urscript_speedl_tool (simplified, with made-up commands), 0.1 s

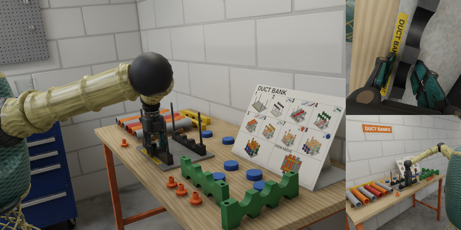R -122 491 1316, -1 100 0, 90 1 43, 46. Base. Camera 526, -3 25 97, 99 10 0

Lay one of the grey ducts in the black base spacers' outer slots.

speedl(in_tool([0.005, 0.002, -0.048, 0.00, 0.00, 0.00]), a=5)
rq_move(150)
set_base([0.000, 0.000, 0.00])
